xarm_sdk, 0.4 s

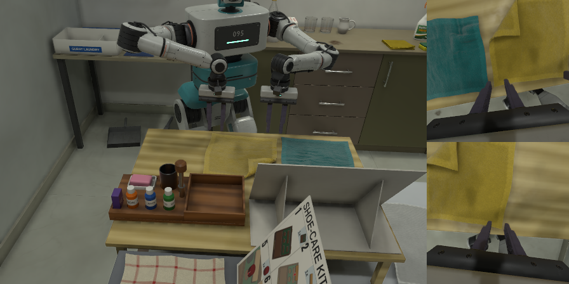R 343 -182 52, 0 -1 -100, -52 -85 1, 36. L 463 8 65, 4 -2 -100, -52 -85 0, 37. Base. Camera 1443 -703 809, -75 35 -56, 41 91 2
right.set_servo_cartesian([343.1, -181.8, 52.4, 179.7, -0.4, -31.4])
right.set_gripper_position(242)
left.set_servo_cartesian([463.4, 8.3, 64.8, -179.8, -2.2, -31.3])
left.set_gripper_position(243)
base.move(0.0, 0.0, 0.0)

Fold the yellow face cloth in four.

right.set_servo_cartesian([342.6, -181.1, 51.9, 179.9, -0.4, -31.5])
left.set_servo_cartesian([459.1, 10.8, 52.9, -180.2, -0.3, -31.4])
